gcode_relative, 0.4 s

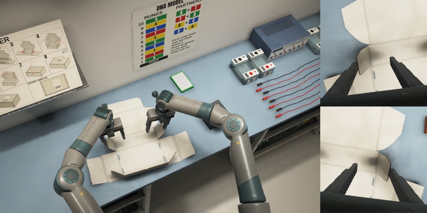R 744 -71 76, 0 13 -99, -1 -99 -13, 85. L 745 150 77, 0 -13 -99, -1 -99 13, 85. Base. Camera -51 261 1685, 48 -21 -85, -32 -94 5

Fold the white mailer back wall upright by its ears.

T1 G91 G1 X-0.4 Y-16.8 Z-22.1 A-3.6 B0.4 C-0.1 S83.9
T2 G91 G1 X-0.1 Y16.9 Z-22.8 A4.0 B-0.1 C-0.1 S83.9
